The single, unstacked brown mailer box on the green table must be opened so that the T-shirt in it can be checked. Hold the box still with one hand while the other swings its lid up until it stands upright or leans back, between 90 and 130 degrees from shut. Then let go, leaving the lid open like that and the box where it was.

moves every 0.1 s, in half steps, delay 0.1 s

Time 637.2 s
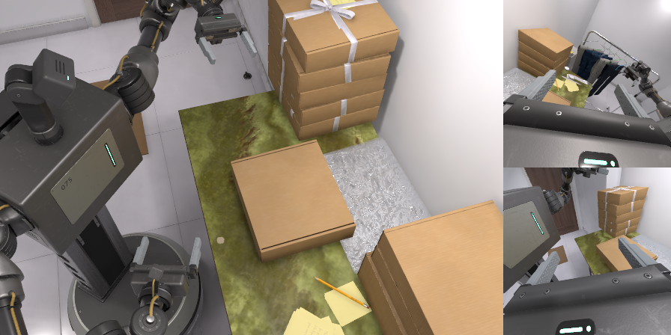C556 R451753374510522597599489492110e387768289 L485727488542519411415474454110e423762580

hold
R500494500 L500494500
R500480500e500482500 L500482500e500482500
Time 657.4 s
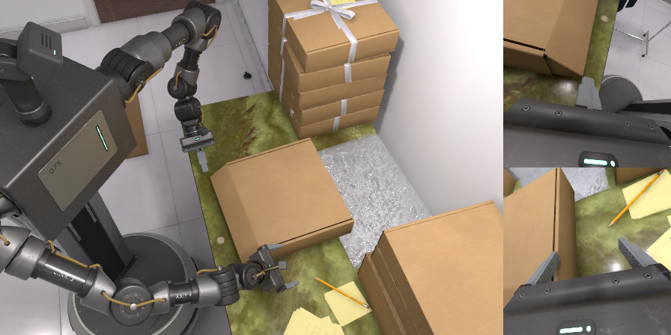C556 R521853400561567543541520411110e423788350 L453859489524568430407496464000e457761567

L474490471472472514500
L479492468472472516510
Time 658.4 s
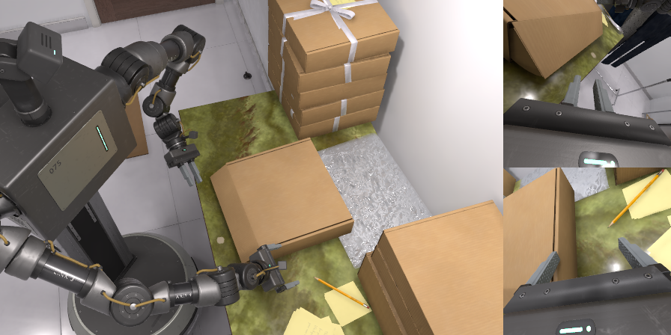C556 R521853400561567543541520411110e423788350 L448855472547540421438452438026e440786562

L519494457472472514500
L519496457472472514507
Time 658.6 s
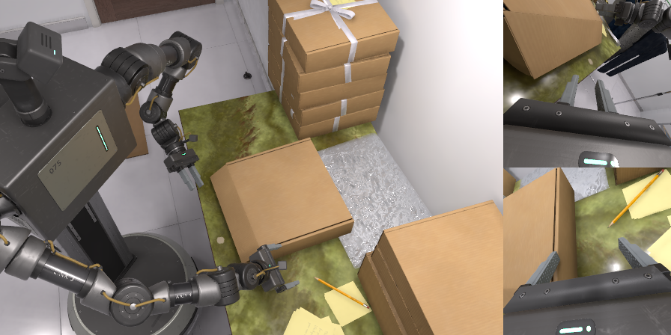C556 R521853400561567543541520411110e423788350 L449854467553535422446443438034e437791560

L519496457472472514500
L521496456472472514508
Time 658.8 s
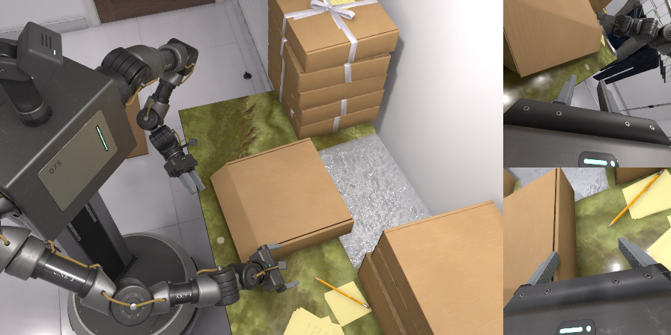C556 R521853400561567543541520411110e423788350 L451854464558530424455435439041e433796557

L521496456472472514500
L521496456472472514508
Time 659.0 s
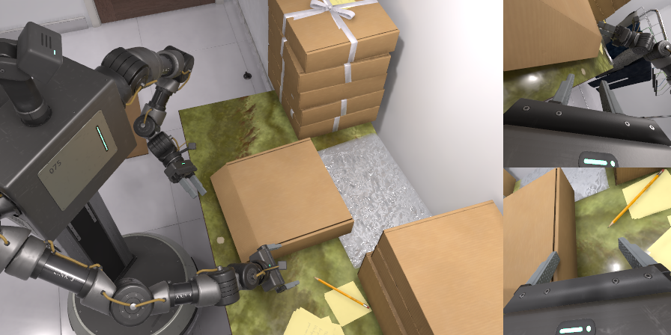C556 R521853400561567543541520411110e423788350 L452853459564526428463427442049e429801553

L523496456472472514500
L525498457472472514508e450548453
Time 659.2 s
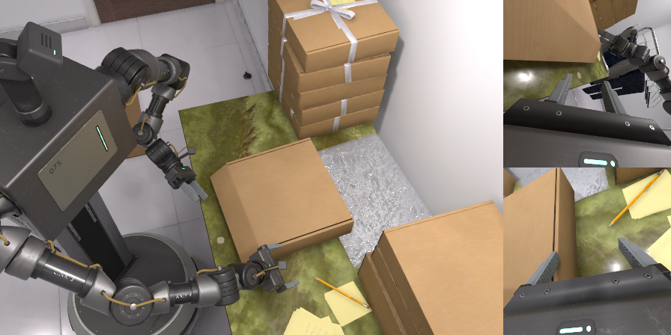C556 R521853400561567543541520411110e423788350 L454853455569522431472421446057e425806549

L529498458472472514500e450546451
L526500459473472516508
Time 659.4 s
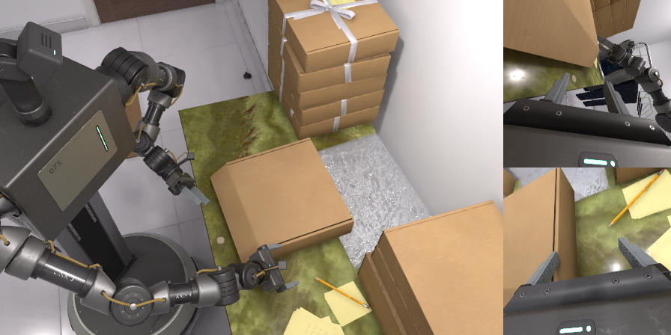C556 R521853400561567543541520411110e423788350 L456852451575519436480415452065e421810544

L529500458473472516500e452544443
L531500456472472514509e445540439
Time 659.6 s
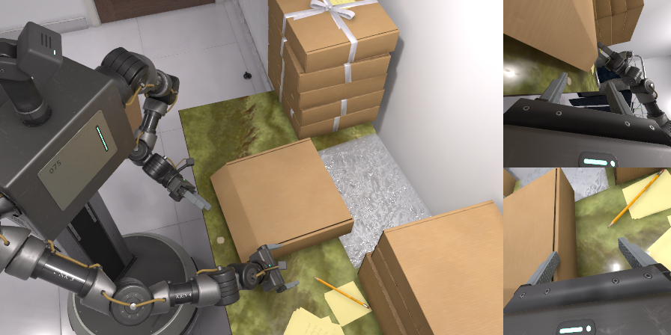C556 R521853400561567543541520411110e423788350 L459852447579517442489410458073e416815539

L535502457472472514500e448540432
L535502457472472514510
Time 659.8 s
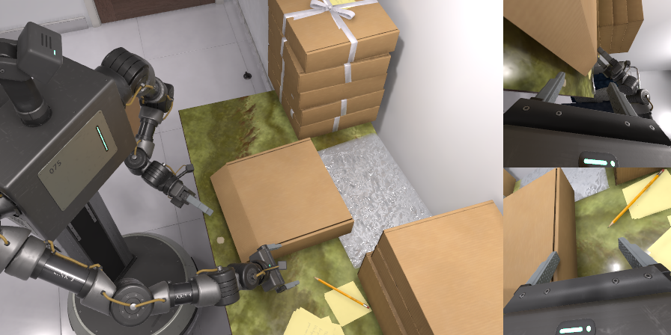C556 R521853400561567543541520411110e423788350 L462852443584516448497406466082e411818533

L537504457473472516500e460536425
L539502456472472516509e453532421
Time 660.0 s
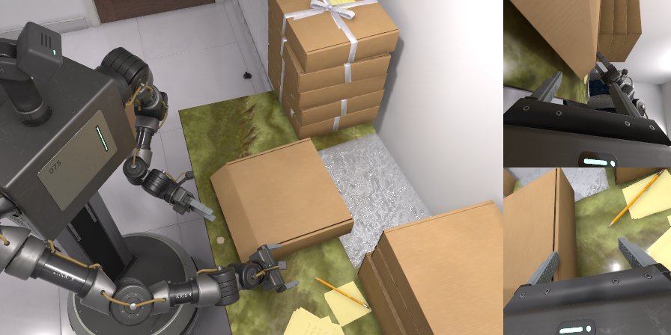C556 R521853400561567543541520411110e423788350 L465852439588515454504403475092e408822526

L541504456472472516500e458530416
L539504458474472514506
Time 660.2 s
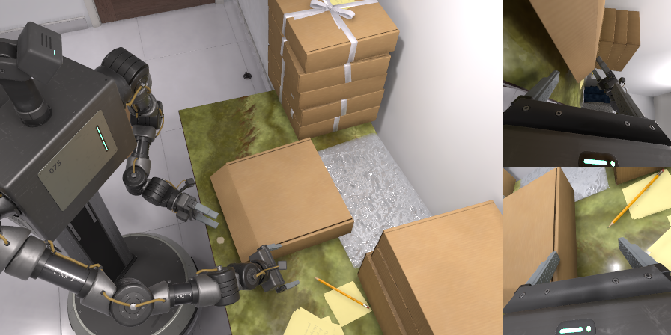C556 R521853400561567543541520411110e423788350 L468852435591516461511402485101e403825518

L536504461476476513500
L531504466479480511503
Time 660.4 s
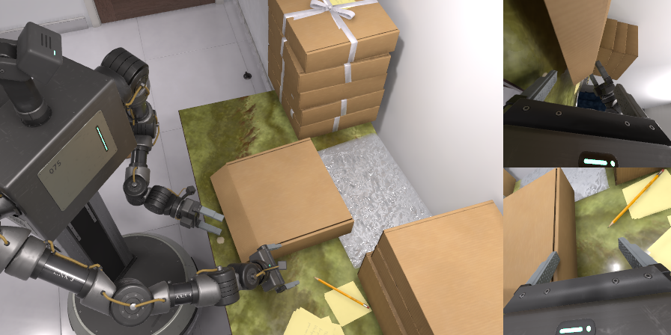C556 R521853400561567543541520411110e423788350 L472852431593517468516401495107e401827509

L525504475484484508500
L517504481488488507500
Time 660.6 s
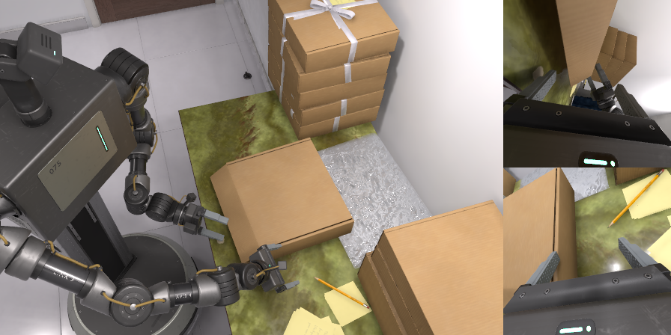C556 R521853400561567543541520411110e423788350 L475853428595518473519402503110e401828504

L511504490
hold
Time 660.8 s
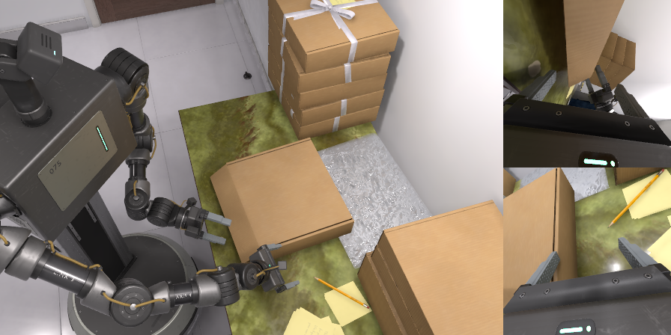C556 R521853400561567543541520411110e423788350 L476853426595519476521403508110e400829501

hold
hold
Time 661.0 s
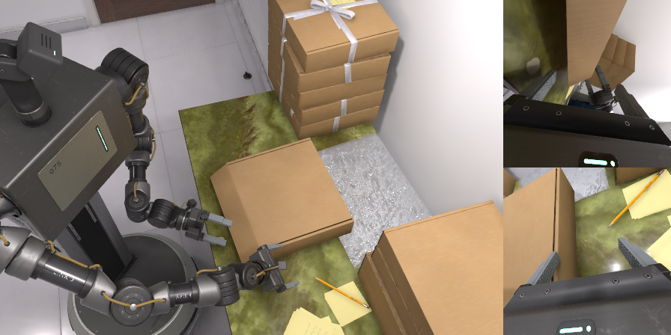C556 R521853400561567543541520411110e423788350 L476853426595519476521403508110e400829501

L515502497500498500500
L530502497
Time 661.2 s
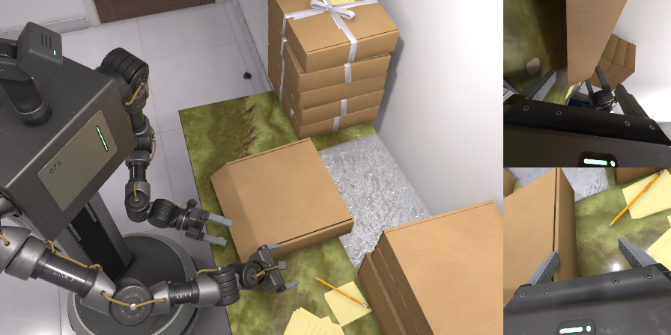C556 R521853400561567543541520411110e423788350 L476853426595519476521403508110e400829501

L549502493
L555504493
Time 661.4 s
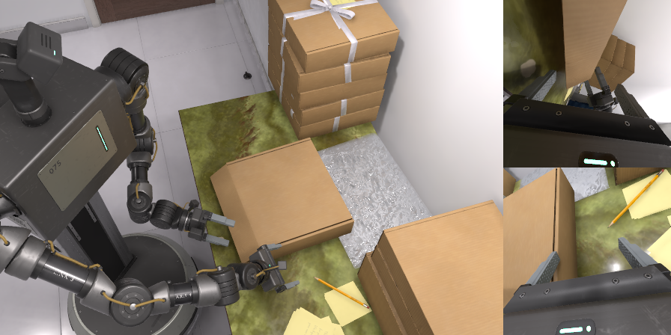C556 R521853400561567543541520411110e423788350 L480853425595519477521403508110e403829500

L555502495
L544500496
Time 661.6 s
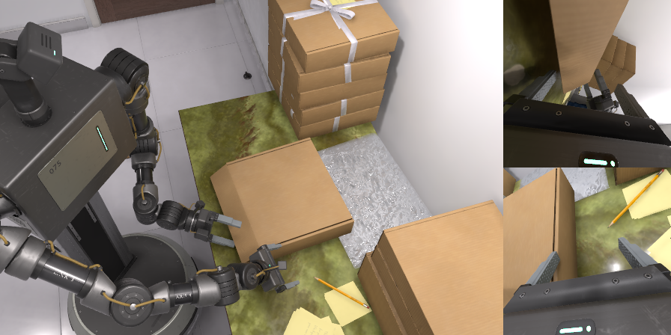C556 R521853400561567543541520411110e423788350 L485853425596518477521403508110e406830499

L525494498
L509488498
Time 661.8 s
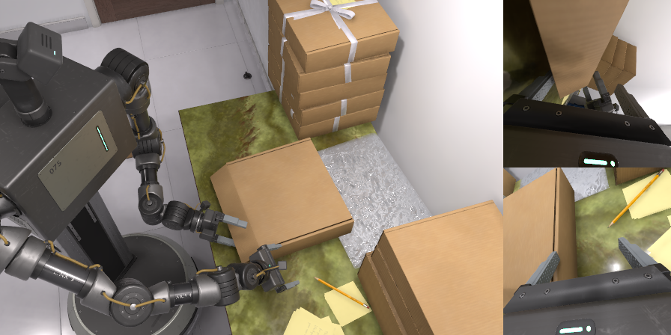C556 R521853400561567543541520411110e423788350 L488853425595519477521403508110e408830499

L497482497
L493480496502500500495
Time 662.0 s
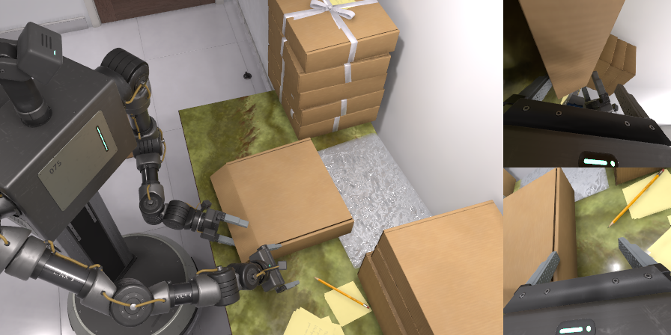C556 R521853400561567543541520411110e423788350 L488851424595519477521403508110e408830499

L491480496
L493478494
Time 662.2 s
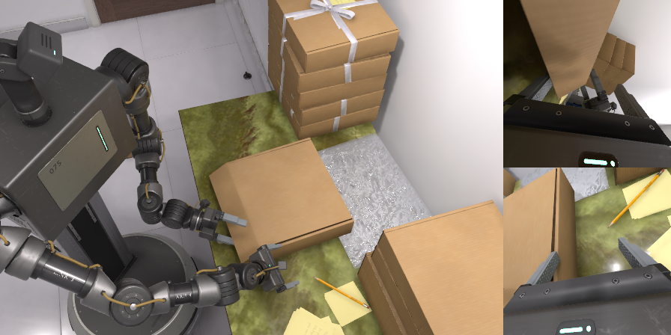C556 R521853400561567543541520411110e423788350 L487849424595519477521402507105e407830498

L495484495500500500495
L497490497
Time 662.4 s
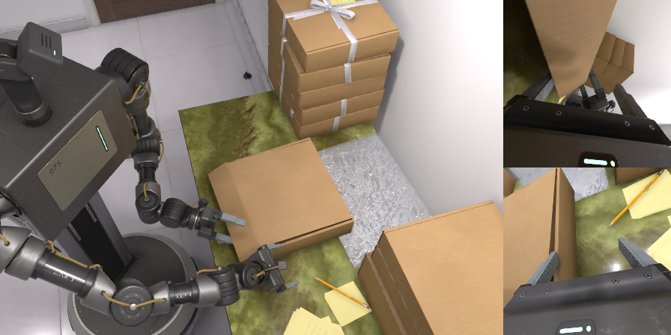C556 R521853400561567543541520411110e423788350 L486847424595519477521402507100e406830498

L499496498500500498495
L499498498
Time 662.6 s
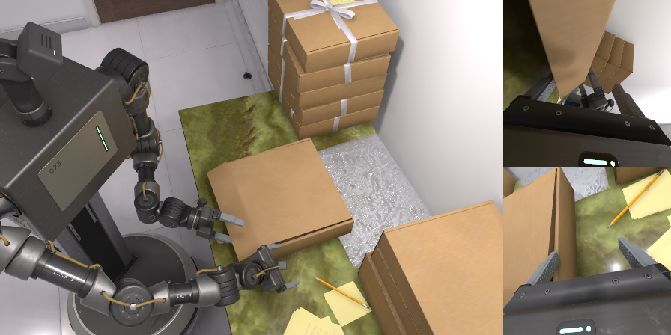C556 R521853400561567543541520411110e423788350 L485846423596518477521402507095e406830498

L499498498500500498495
L499496498500500498500
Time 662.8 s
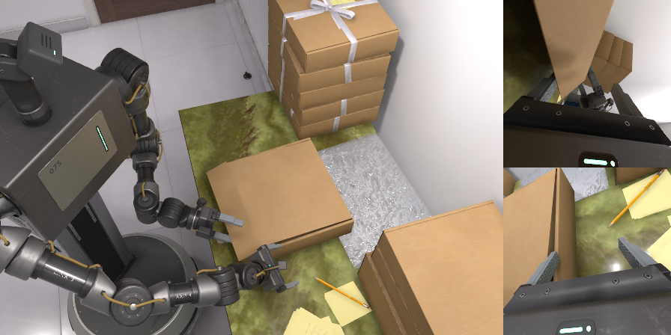C556 R521853400561567543541520411110e423788350 L485846423596518477520402507090e406830498

L499496498500500498495
L500496498500500498500
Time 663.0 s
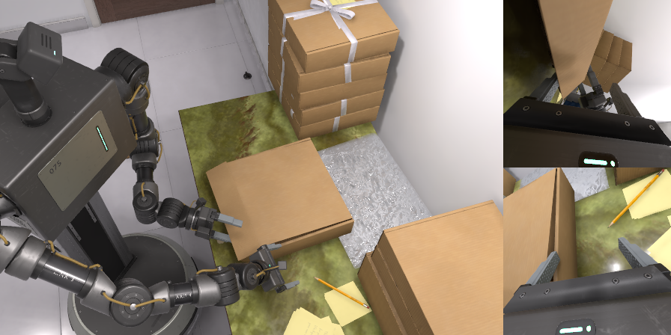C556 R521853400561567543541520411110e423788350 L484845423596517477519402507085e405830498

L500498498500500498495
hold
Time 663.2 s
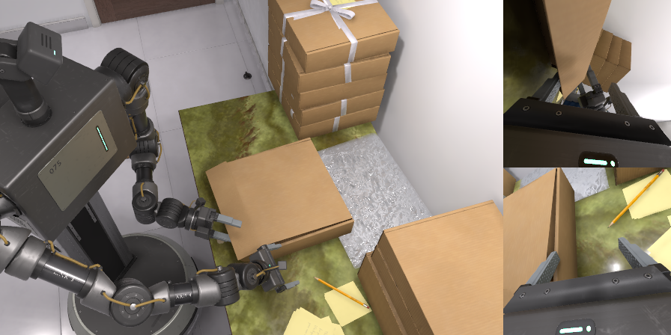C556 R521853400561567543541520411110e423788350 L484845423596516477518402507080e405830498

L502502500500500500495
hold
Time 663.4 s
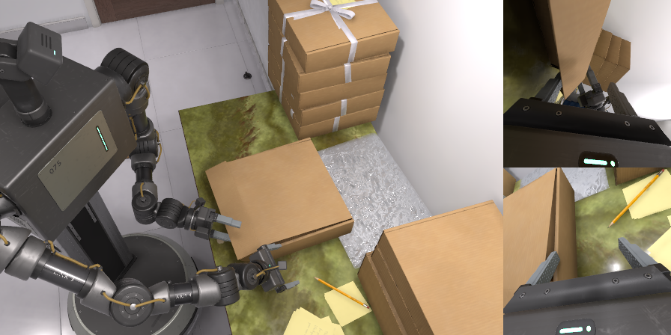C556 R521853400561567543541520411110e423788350 L484844423596516477518402506076e405830498

L504502501500500500495
hold
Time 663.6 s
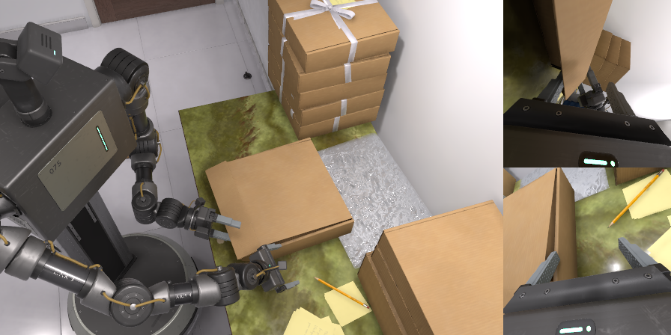C556 R521853400561567543541520411110e423788350 L484844423596516477518402507071e405830498

L504502499500500500495
hold
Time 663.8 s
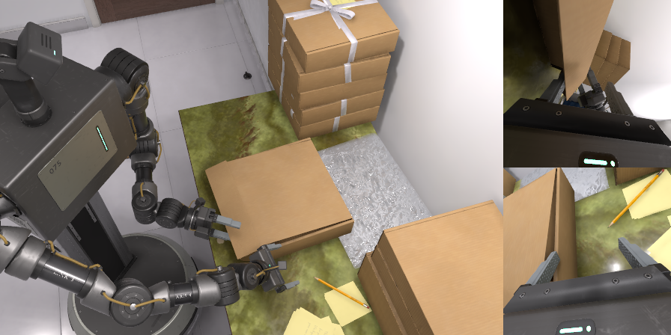C556 R521853400561567543541520411110e423788350 L484844423596516477518402507066e405830498

L504502499500500500495
hold
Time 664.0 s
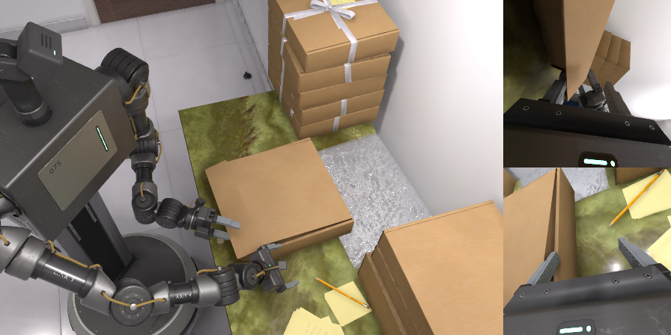C556 R521853400561567543541520411110e423788350 L484844423596516477518402507061e405830498

L504502499500500500495
hold
